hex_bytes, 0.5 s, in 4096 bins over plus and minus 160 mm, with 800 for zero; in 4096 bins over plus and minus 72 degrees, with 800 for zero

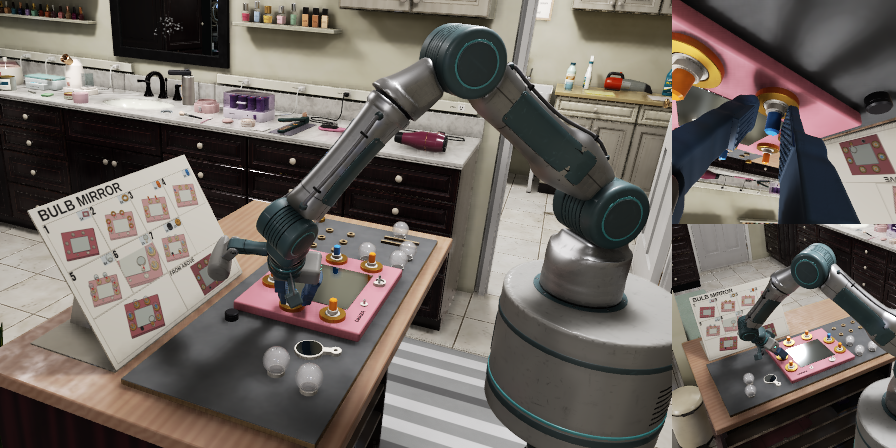R -63 543 987, -2 81 59, -100 -5 3, 27. Base. Camera 609, 2 37 93, 100 -6 0

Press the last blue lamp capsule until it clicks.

76E8087A9831A1A812B33800800800
